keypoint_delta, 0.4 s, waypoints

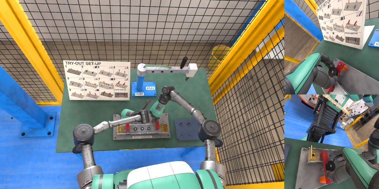R 198 1225 446, 1 100 0, -52 0 -85, 30, tips 15 25 124, 24 70 125, 6 71 124, -10 40 64, -21 39 58. L 8 1222 436, 0 100 1, 91 0 -43, 30, tips 16 -24 124, 24 -69 125, 6 -70 125, -10 -40 65, -21 -39 58. Base. Camera 1336, 7 89 44, 100 -8 0

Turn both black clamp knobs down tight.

R501499499509500461493501539t504528490i498485496m500486495r500500496l500501496 L500500498464501488537500512t501472491i498516495m500514495r500500496l501499497 B500500500
